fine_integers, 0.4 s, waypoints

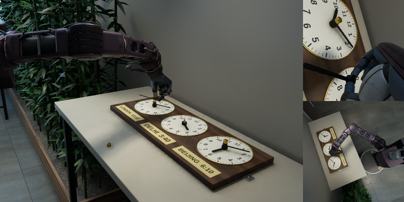R 573 -308 98, -6 -30 -95, 87 45 -19, 4, tips 15 26 90, 15 48 92, 5 36 58, -8 35 51, -18 34 46. Base. Camera 10 -1108 474, 51 78 -36, 84 -54 3
57292,-30818,9796,15247,25879,-4415,418,1546,2565,9032,1523,4847,9182,546,3640,5780,-819,3488,5081,-1807,3369,4633,0,0,0

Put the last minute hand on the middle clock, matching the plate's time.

60162,-35364,9750,18354,22400,-4896,0,1546,2965,8932,1623,4447,8982,546,3640,5680,-823,3498,5061,-1806,3369,4533,-3,3,0
